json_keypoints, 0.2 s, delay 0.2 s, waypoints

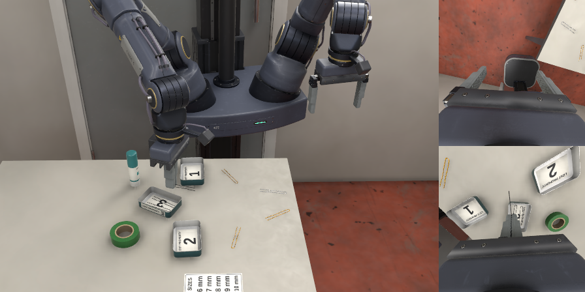R 528 -261 64, 4 -4 -100, 85 -52 6, 1. L 434 166 158, 0 0 -100, 0 -100 0, 110. Camera 1392 -342 785, -79 18 -58, 22 98 0
{"right": {"points": [523.4, -256.3, 183.4, 519.6, -255.4, 63.0, 537.3, -266.0, 64.1]}, "left": {"points": [434.4, 165.7, 278.1, 434.1, 100.7, 158.1, 434.1, 230.7, 158.1]}}

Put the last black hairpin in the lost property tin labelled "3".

{"right": {"points": [509.0, -303.8, 169.9, 507.6, -303.1, 49.5, 522.9, -316.0, 50.9]}, "left": {"points": [435.0, 165.8, 277.8, 434.8, 100.8, 157.8, 434.8, 230.8, 157.8]}}
